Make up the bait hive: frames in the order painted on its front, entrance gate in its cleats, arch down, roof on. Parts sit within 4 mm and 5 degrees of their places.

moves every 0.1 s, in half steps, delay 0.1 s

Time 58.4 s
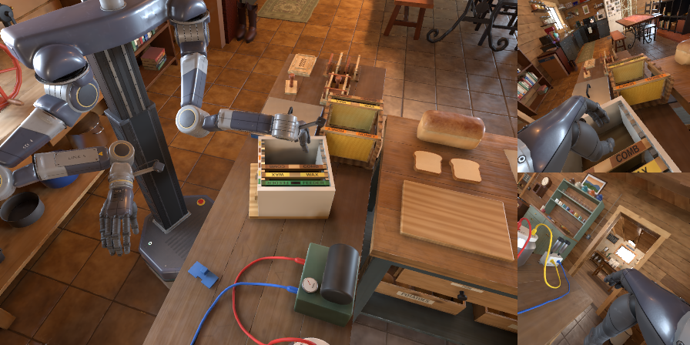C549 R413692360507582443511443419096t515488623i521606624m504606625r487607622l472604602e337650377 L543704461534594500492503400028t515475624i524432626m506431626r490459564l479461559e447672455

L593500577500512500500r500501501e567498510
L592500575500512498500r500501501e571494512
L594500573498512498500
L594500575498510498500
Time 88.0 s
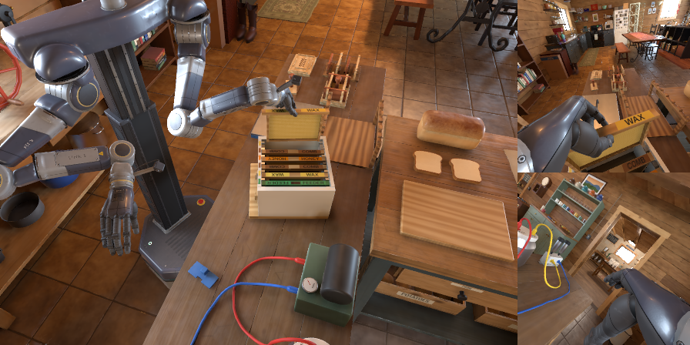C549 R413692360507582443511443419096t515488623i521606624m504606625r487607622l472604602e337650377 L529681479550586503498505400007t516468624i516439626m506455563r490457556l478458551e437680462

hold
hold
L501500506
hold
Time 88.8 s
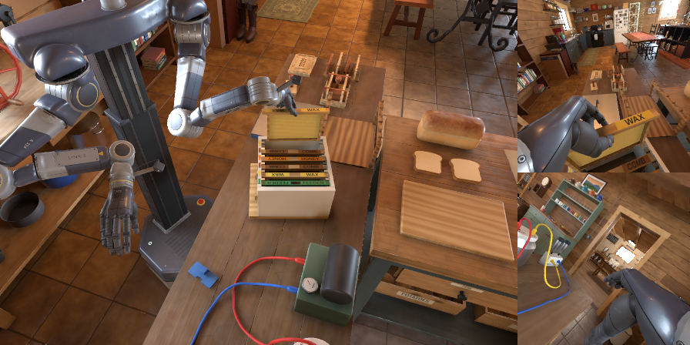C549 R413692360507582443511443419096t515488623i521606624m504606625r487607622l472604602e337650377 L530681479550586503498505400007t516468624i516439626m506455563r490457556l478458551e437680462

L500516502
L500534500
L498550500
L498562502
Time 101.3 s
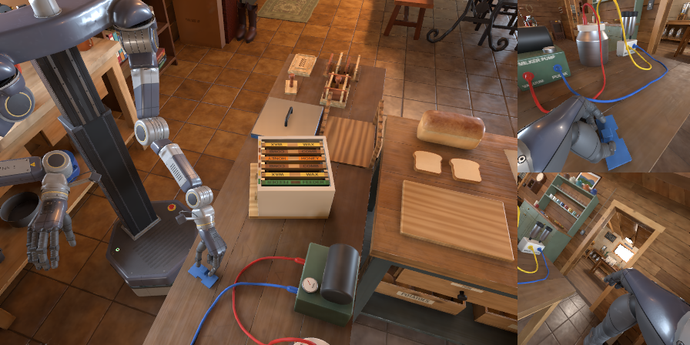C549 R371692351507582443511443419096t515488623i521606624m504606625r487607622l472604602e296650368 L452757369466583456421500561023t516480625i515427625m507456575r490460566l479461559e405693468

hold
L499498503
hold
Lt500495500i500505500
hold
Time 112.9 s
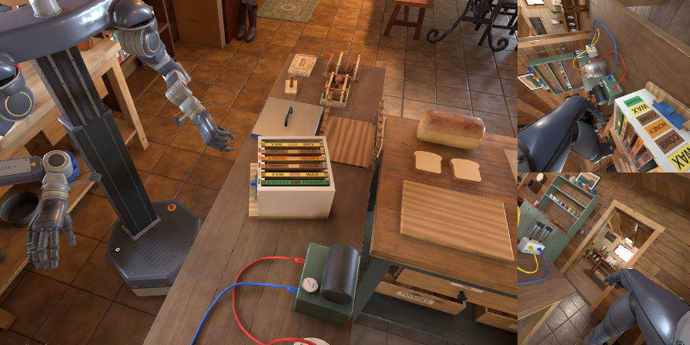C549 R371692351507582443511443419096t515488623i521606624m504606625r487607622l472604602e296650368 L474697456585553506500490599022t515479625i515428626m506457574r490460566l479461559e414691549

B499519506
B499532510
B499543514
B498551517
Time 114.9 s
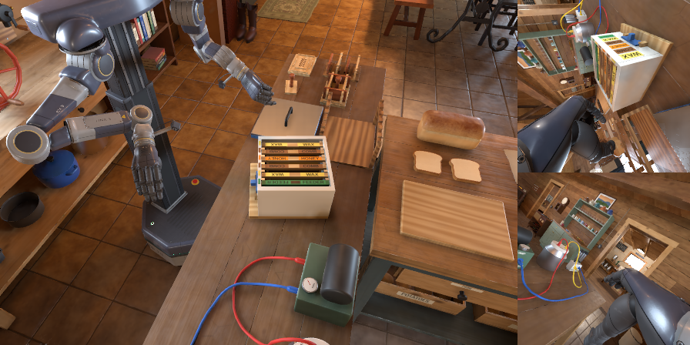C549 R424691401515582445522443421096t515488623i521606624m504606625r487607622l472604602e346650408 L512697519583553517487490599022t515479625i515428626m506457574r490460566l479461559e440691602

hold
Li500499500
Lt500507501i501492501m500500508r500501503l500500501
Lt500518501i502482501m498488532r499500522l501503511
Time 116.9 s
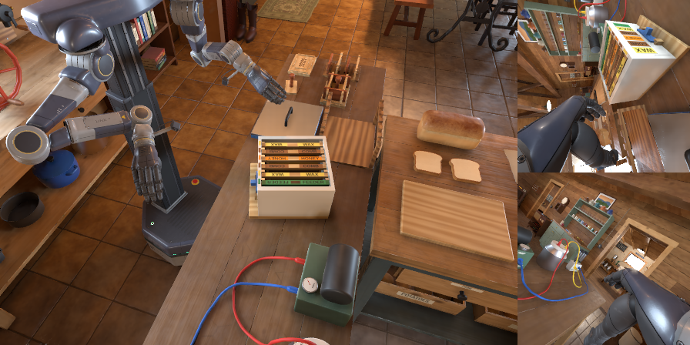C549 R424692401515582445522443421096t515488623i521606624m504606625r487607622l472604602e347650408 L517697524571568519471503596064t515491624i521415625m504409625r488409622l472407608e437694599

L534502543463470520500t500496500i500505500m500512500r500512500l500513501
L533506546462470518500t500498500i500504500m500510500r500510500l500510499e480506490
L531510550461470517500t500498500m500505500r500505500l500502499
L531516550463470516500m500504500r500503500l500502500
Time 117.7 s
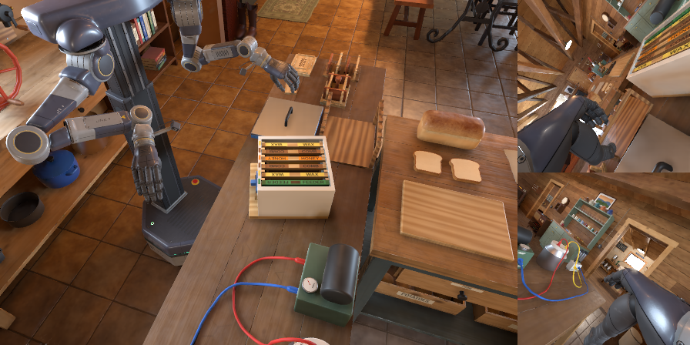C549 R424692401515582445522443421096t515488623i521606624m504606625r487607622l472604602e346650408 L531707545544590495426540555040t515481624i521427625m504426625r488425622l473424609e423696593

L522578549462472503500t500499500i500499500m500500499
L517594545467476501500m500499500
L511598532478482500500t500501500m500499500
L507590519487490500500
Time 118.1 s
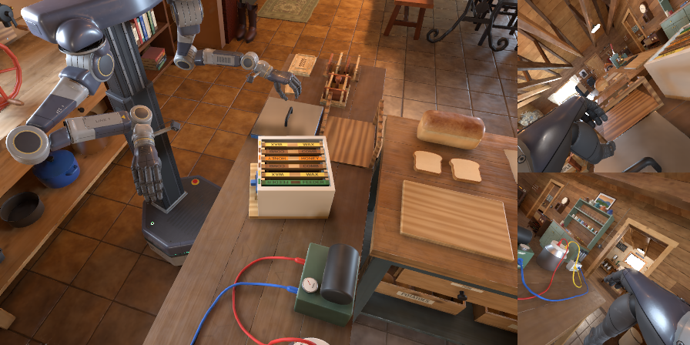C549 R424692401515582445522443421096t515488623i521606624m504606625r487607622l472604602e346650408 L535724553545588482418548531039t515480624i521426625m504426625r488425622l473424609e417694594

L503570510493496499500
L499550507
L497526504
L498506501
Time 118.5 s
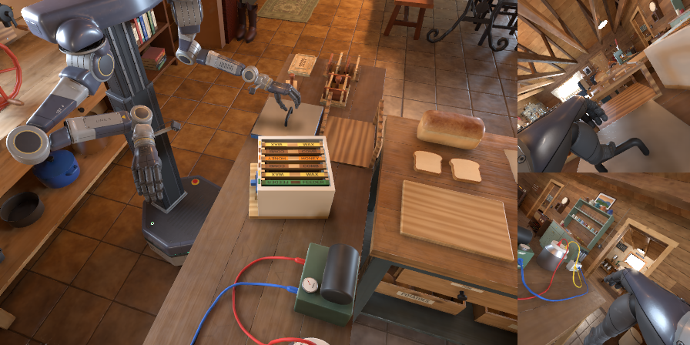C549 R424692401515582445522443421096t515488623i521606624m504606625r487607622l472604602e347650408 L536738555546587479417550526040t515481624i521426625m504426625r488425622l473424609e420691600

hold
hold
L500498500500498500500
hold
L496514502t500498500r500502500l500502500
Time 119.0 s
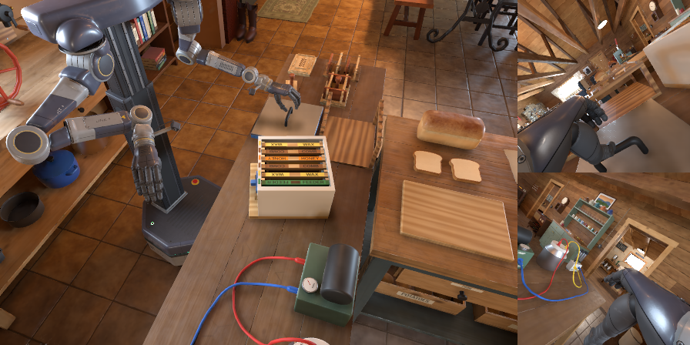C549 R424692401515582445522443421096t515488623i521606624m504606625r487607622l472604602e347650408 L536738555546587480417550525040t515481624i521426625m504426625r488425622l473424609e420692599

L492542506500498500500t501494499i500503500m500501500
L495556507t500499500i500501500m500500501
L498552505t500496500i500503500m500501500
L499536503t500495500i500503500m500502500r500501500
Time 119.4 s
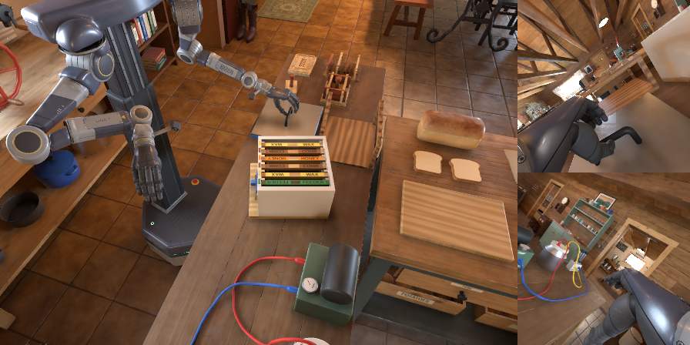C549 R424692401515582445522443421096t515488623i521606624m504606625r487607622l472604602e347650408 L535746556546587480417550524036t515477624i521427625m504426625r488427622l473425609e422691602

L498516501t500493499i500504499m500503499r499500500
Lt500503500i500499500m500501500r499500500
Lr500499500
Lr501500500
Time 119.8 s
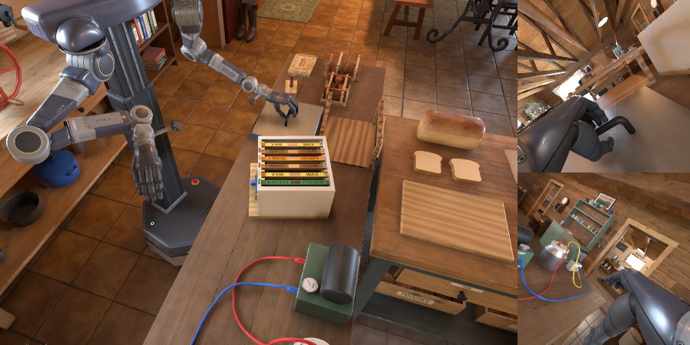C549 R424692401515582445522443421096t515488623i521606624m504606625r487607622l472604602e347650408 L535751556546587480417550524029t515473623i521431625m504428625r487428622l473425609e425690604

hold
Lt500497500i500503500m500504500r500504500l500504500
Li500504500r500505500
Lt500496500i500504500m500505500r500505500l500505500
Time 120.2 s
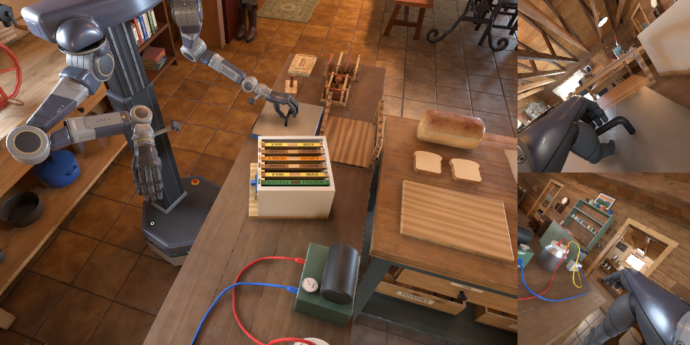C549 R424692401515582445522443421096t515488623i521606624m504606625r487607622l472604602e347650408 L535751556546587480417550524032t515477624i521429625m504430625r488429622l472427609e425690604

Lt500497500i500504500m500505500r500505500l500505500
Li500504500m500505500r500505500l500505500
Lt500497500i500504500m500505500r500505500l500505500
Li500504500m500505500r500505500l500506500
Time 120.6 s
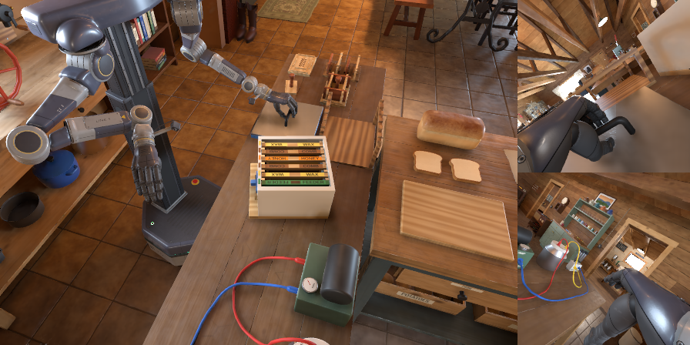C549 R424692401515582445522443421096t515488623i521606624m504606625r487607622l472604602e347650408 L535751556546587480417550524023t515473624i521435625m504436625r488436622l472434609e425690604

Lt500497500i500504500m500505500r500505500l500506500
Lt500497500i500504500m500505500r500505500l500506500
Lt500497500i500504500m500505500r500505500l500506500
Lt500496500i500504500m500505500r500505500l501501500
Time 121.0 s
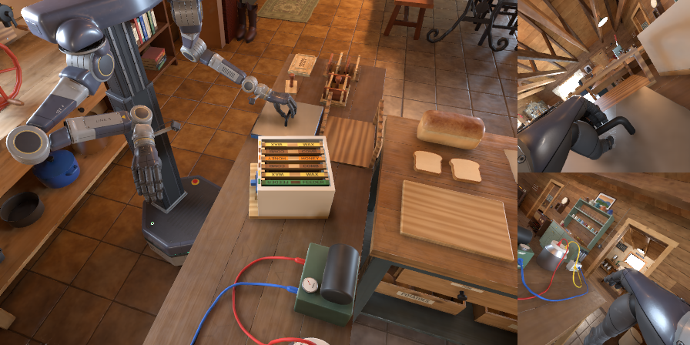C549 R424692401515582445522443421096t515488623i521606624m504606625r487607622l472604602e347650408 L535751556546587480417550524014t515470624i521439625m504442625r488442622l472440610e425690604

Lt500496500i500505500m500505500r500505500
Lt500496500i500505500m500505500r500505500
Lt499496500i500505500m500504500
Lt499496500i500505500
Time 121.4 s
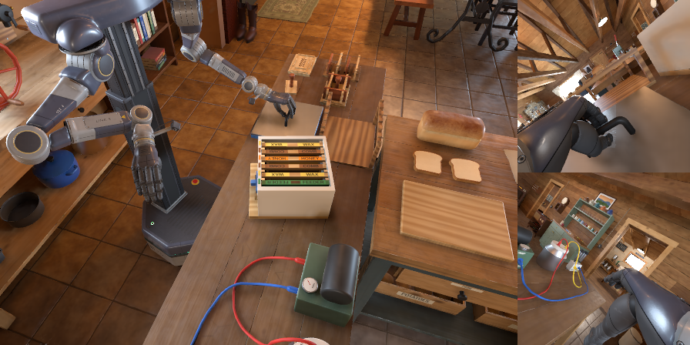C549 R424692401515582445522443421096t515488623i521606624m504606625r487607622l472604602e347650408 L535751556546587480417550524004t516466624i521445625m504448625r488448622l473440610e425690604

Lt500496500i500504500
L498496501t500496500
L498482501t500499500
L498464501t501489497i500508497m500503499r500502499l500502499
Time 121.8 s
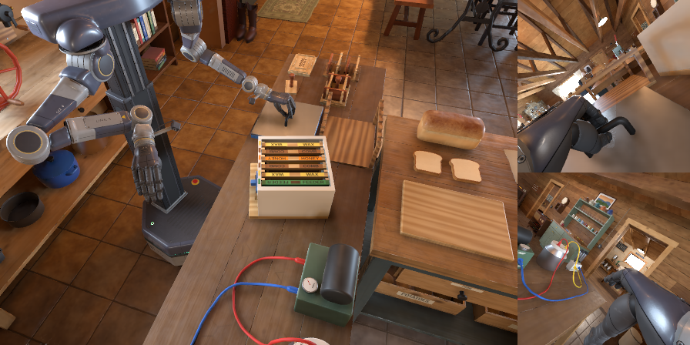C549 R424692401515582445522443421096t515488623i521606624m504606625r487607622l472604602e347650408 L535750556546587480417549524000t515463625i521447626m504450625r488448622l473440610e425690604

L498436501t503475490i499513495m500506497r500503498
L498412501t505465483i499515493m501508496r501504498l500502499
L496388502499500498500
L496376502t503469485i496518492m501506497
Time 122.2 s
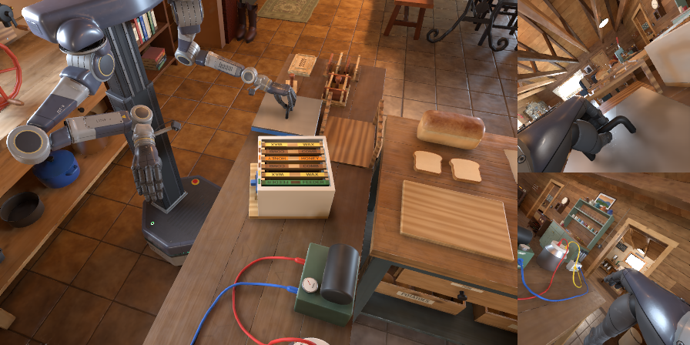C549 R424691401515582445522443421096t515488623i521606624m504606625r487607622l472604602e347650408 L535736556546587480417550524000t516461624i526449626m504453624r488449621l473442609e418692599

L497374504t502472487
L498376501r500503499
L498376501i495518491l501502500
L498378492
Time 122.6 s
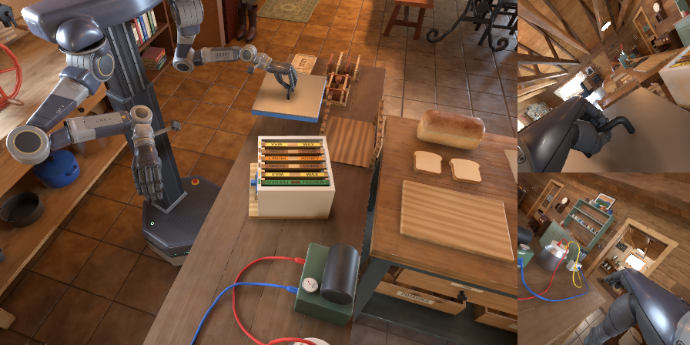C549 R424692401515582445522443421096t515488623i521606624m504606625r487607622l472604602e347650408 L535709556546586480417550524000t515460623i523448626m505454623r488451621l473442609e416695591

L497400462500498500500
L494428427500496500500
L493462403500494500500
L493486385500492500500
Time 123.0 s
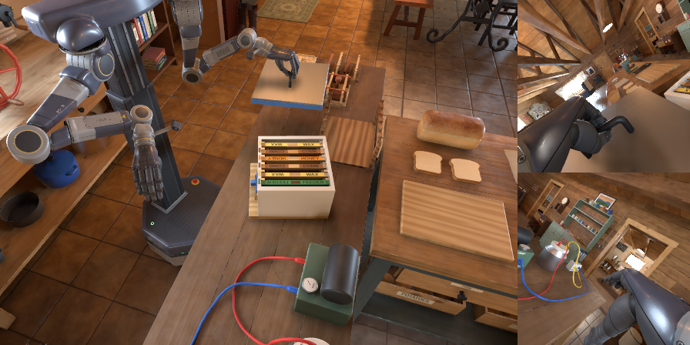C549 R424692401515582445522443421096t515488623i521606624m504606625r487607622l472604602e347650408 L535690542546587481416549522000t515460623i520449625m505454623r488452621l473442609e427703573

L493494381501492497500
L493494381501492497500
L494494383500492500500
L494494383500492500500i499517492m500505497l501502499
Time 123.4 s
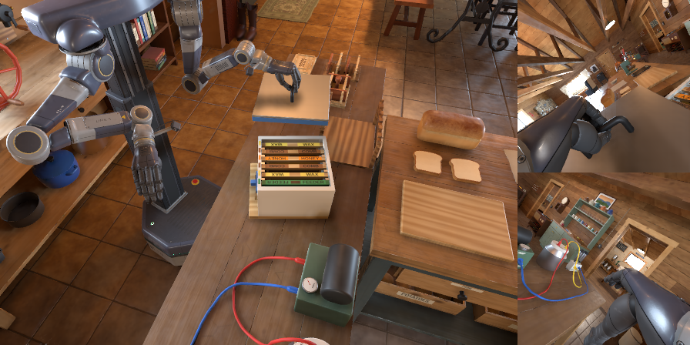C549 R424692401515582445522443421096t515488623i521606624m504606625r487607622l472604602e346650408 L534690519547587484415550517000t515460623i520449625m505454623r488452621l473442609e430704562

L493496381502492499500
L493496381502494499500e489476401
L492494384499494498500e488468401
L493494385499492498500l499500500
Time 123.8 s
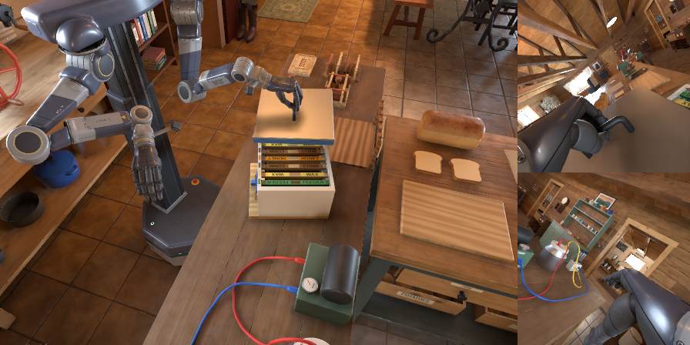C549 R424692401515582445522443421096t515488623i521606624m504606625r487607622l472604602e346650408 L533690492548587487414550512000t515460623i522450625m504455623r488452621l474443608e429701540

L495494385500492500500
L496496386500492500500
L496502395500494500500
L496510409500494500500l501502500
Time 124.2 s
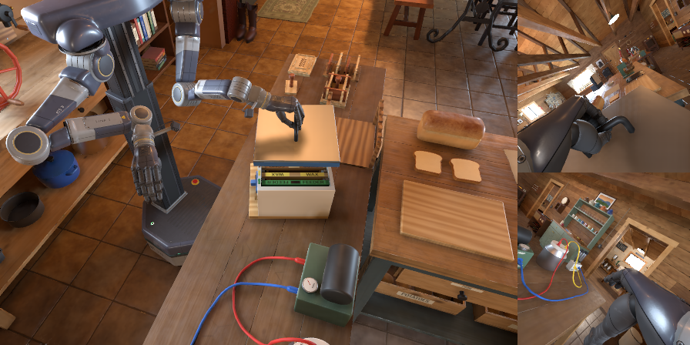C549 R424692400515582445522443421096t515488623i521606624m504606625r487607622l472604602e346650408 L532691465549587490413549507000t515460623i522450625m504455623r488452621l473442609e428692520

L498520441
L497528470499498498500
L499518494
L499502503
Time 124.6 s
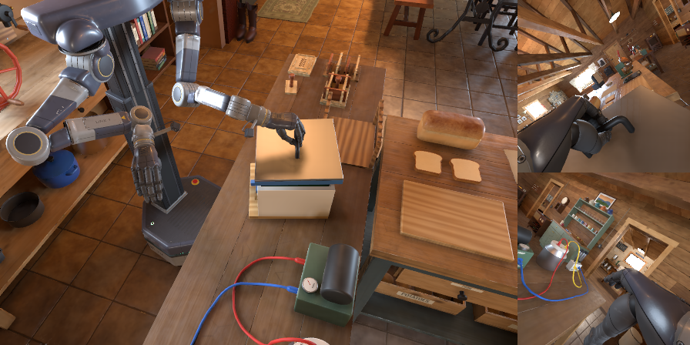C549 R424692400515582445522443421096t515488623i521606624m504606625r487607622l472604602e346650408 L532696453549587491413550504000t515460623i522450625m504455623r488452621l473443609e431687513

Li497517492r500500501l501502499
hold
L497496504
Lr500503498
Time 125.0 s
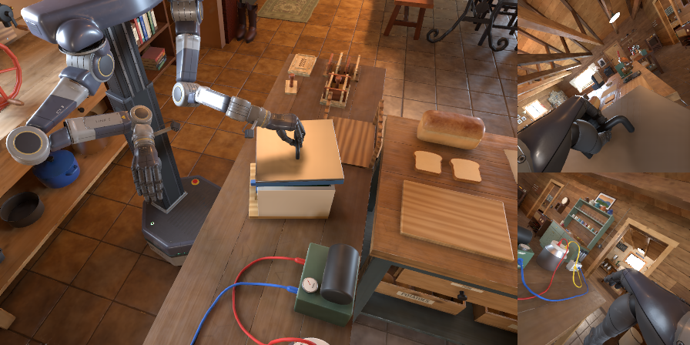C549 R424692401515582445522443421096t515488623i521606624m504606625r487607622l472604602e346650408 L532696453550586491414550504000t515460623i521449625m504455623r488452622l474443609e431688514

L498494505
hold
hold
hold
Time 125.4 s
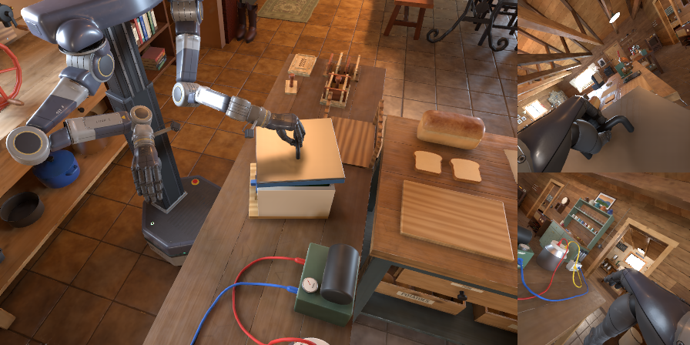C549 R424692401515582445522443421096t515488623i521606624m504606625r487607622l472604602e346650408 L532696453550586491414550504000t515460623i521449625m504455623r488453620l474444608e431688514

L490506512497502499500
L483518519493502499500
L480522523491502500500
L482520522491502500500e484520532
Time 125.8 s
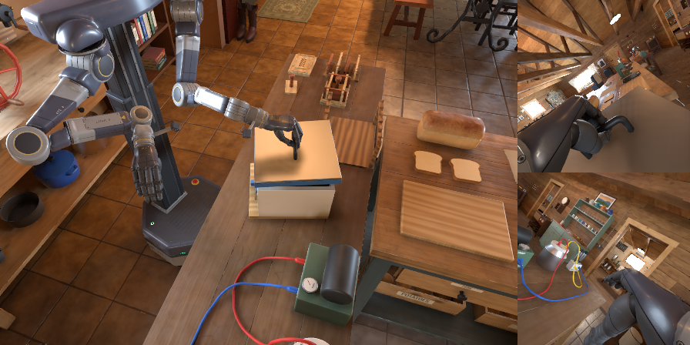C549 R424692400515582445522443421096t515488623i521606624m504606625r487607622l472604602e346650408 L530700455550586488414551504000t515460623i521449625m504455623r488453620l474444608e429690517

L487522515493500499500e489514523
L495520507496500497500e497508512
L505512496
L513502489
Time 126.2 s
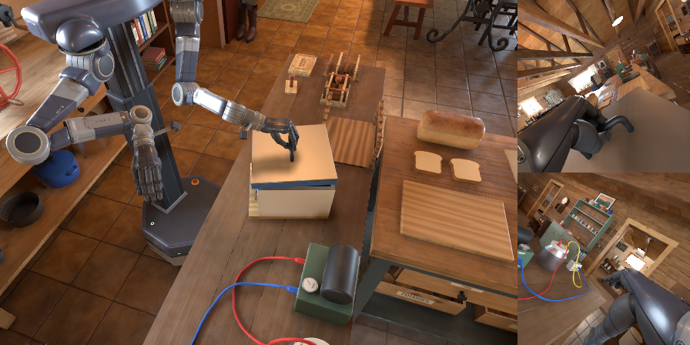C549 R424692401515582445522443421096t515488623i521606624m504606625r487607622l472604602e346650408 L528705457551585484414552502000t515460623i521449625m504455623r488453620l474444608e427694523

L515498486501500502500
L514498484504500503500
L510502488504500505500r501500500l499500500
L505506496505500506500
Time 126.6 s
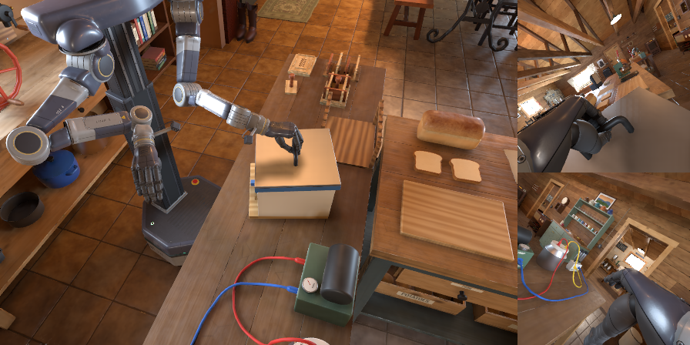C549 R424692401515582445522443421096t515488623i521606624m504606625r487607622l472604602e346650408 L532707454549586486413550503000t515460623i521450625m504456623r488453620l473444608e430692519

L502510499506500508500
L501512502507500510500
L497512504l501501500
L496508506
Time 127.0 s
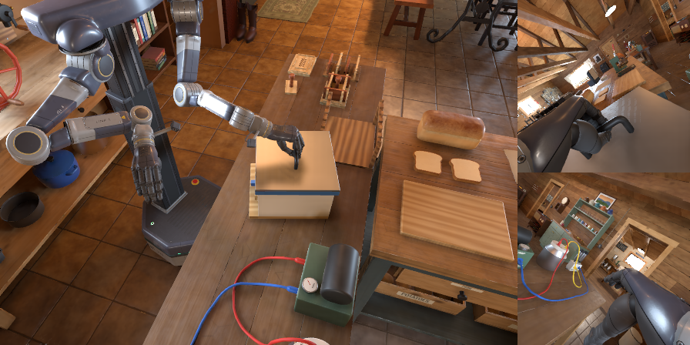C549 R424692400515582445522443421096t515488623i521606624m504606625r487607622l472604602e346650408 L532711453544589490411544505000t515460623i521450625m504456623r488453620l473443609e431690516

hold
hold
hold
L497496504
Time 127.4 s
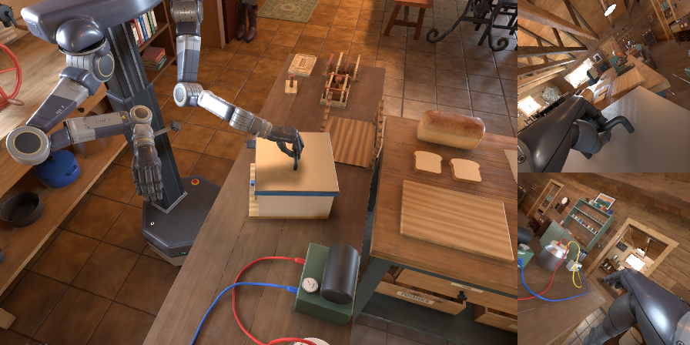C549 R424692401515582445522443421096t515488623i521606624m504606625r487607622l472604602e346650408 L532711453544589490411545505000t515460623i521450625m504456623r488453620l473444609e431690517

L499500503t503479491i499513495m500503499
Lt501493498i500504499m500501500
L497498504t500501500i499500500m500499500r500499500l500499500
L497498504t499502500i498499500m500497500r500497500l500497500
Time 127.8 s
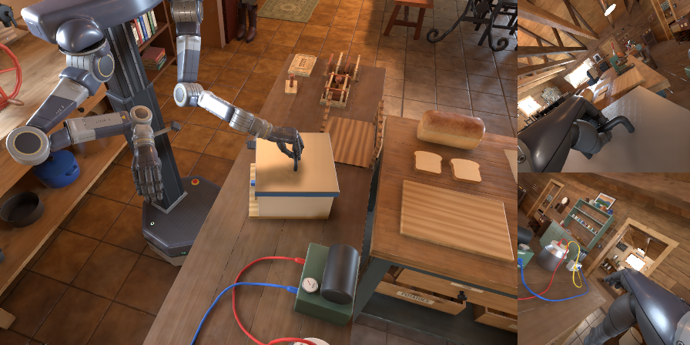C549 R424692401515582445522443421096t515488623i521606624m504606625r487607622l472604602e346650408 L532712453544589490411545505000t516462624i522448626m504455623r488453620l473444609e431690517

Lt499502499i500498499m500496499r500496500l500496500
Lt500502499i500496499m500495500r500495500l500495500
L500498504t500512500i500485500m500484501r500484501l500491500
L500496504t500518500i500484500m500480502r500486501l500490501
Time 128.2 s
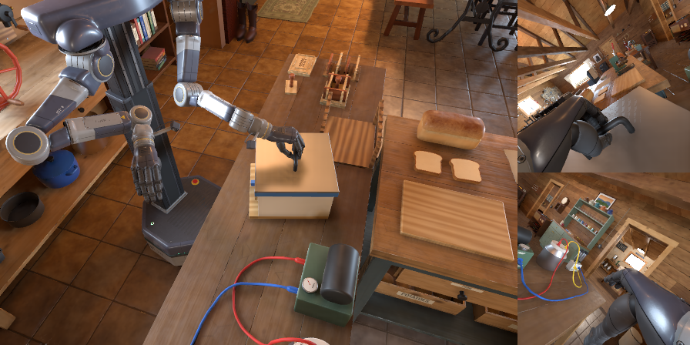C549 R424692401515582445522443421096t515488623i521606624m504606625r487607622l472604602e346650408 L532712453544589490411545505002t515465623i521445625m504450623r488448620l473439609e431690517

L499492503t500512501m500483502l499491500
L493478503t500503500r499492500l499494500
L486460507r499494500l499497500
L471438510e479492493
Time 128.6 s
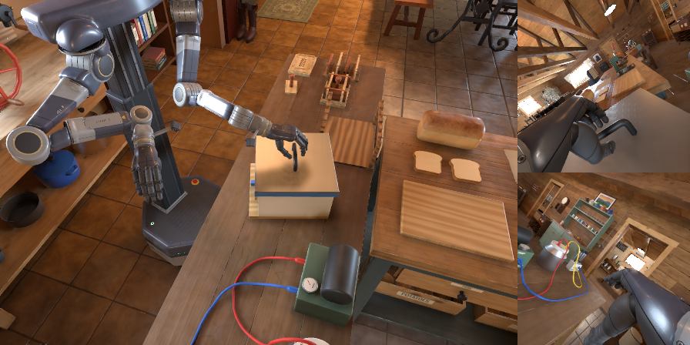C549 R424692401515582445522443421096t515488623i521606624m504606625r487607622l472604602e347650408 L531707454544589490411545505031t515477624i521431625m504431625r488431621l473428609e430690516

L455424513m500499500e471492494
L437426517e466498503
L427438520e463502511
L438452519
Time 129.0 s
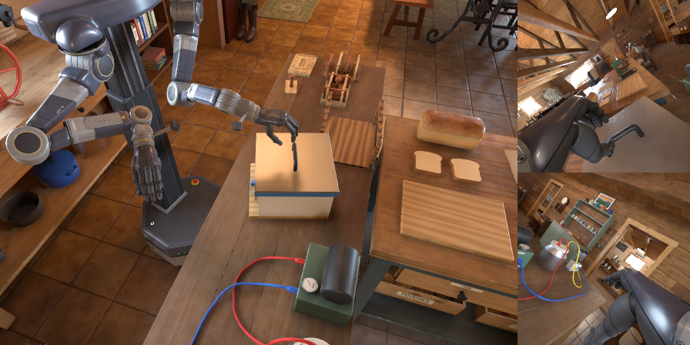C549 R424692401515582445522443421096t515488623i521606624m504606625r487607622l472604602e346650408 L518691457544589489411545505031t515477624i521431625m504430625r487430621l472427609e422689517

L454466516
L476482510
hold
hold
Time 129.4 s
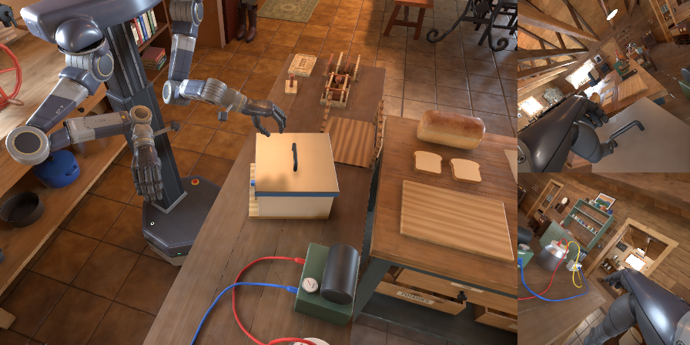C549 R424692401515582445522443421096t515488623i521606624m504606625r487607622l472604602e347650408 L511687458544589490411545505031t515477624i521431625m504430625r487430621l472427609e420690519

hold
hold
hold
hold
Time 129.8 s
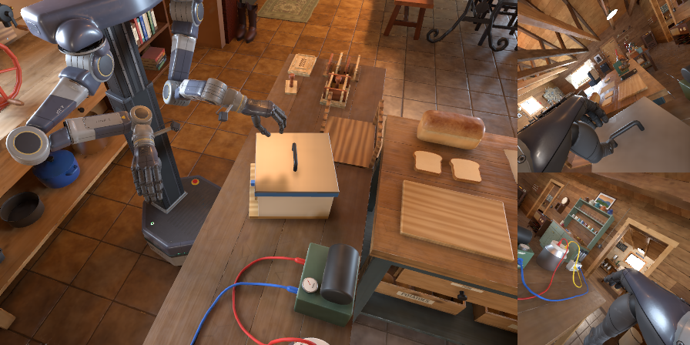C549 R424692401515582445522443421096t515488623i521606624m504606625r487607622l472604602e347650408 L511687458544589490411545505031t515477624i521431625m504430625r487430621l472427609e420690518

hold
hold
hold
hold
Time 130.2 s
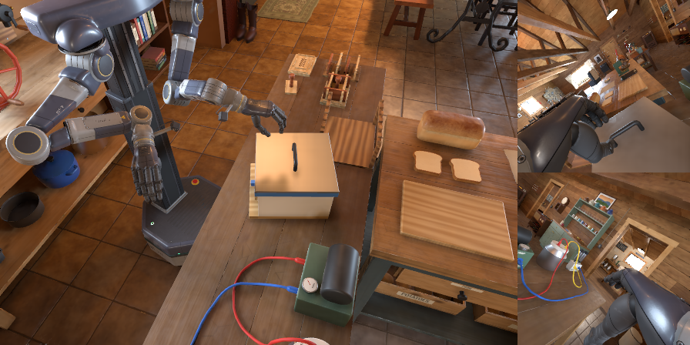C549 R424692401515582445522443421096t515488623i521606624m504606625r487607622l472604602e347650408 L512687458544589490411545505031t515477624i521431625m504430625r487430621l472427609e420690518

done
